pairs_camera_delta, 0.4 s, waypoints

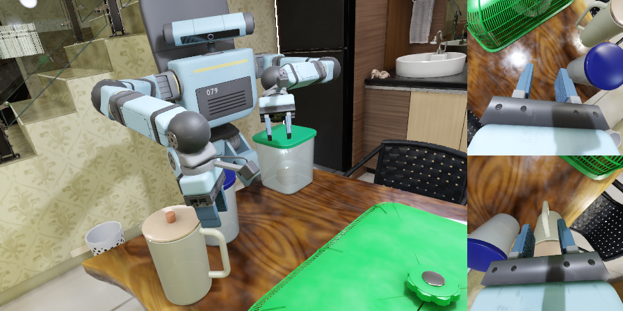R -38 115 595, 24 90 36, -23 41 -88, 42. L 122 -59 800, 3 93 -37, -99 8 14, 40. Camera 539, -13 -91 -39

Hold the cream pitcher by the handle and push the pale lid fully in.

R: position x=+6 y=+62 z=+27 rotation rx=-0.1 ry=-1.1 rz=-0.5 | L: position x=+0 y=+0 z=+0
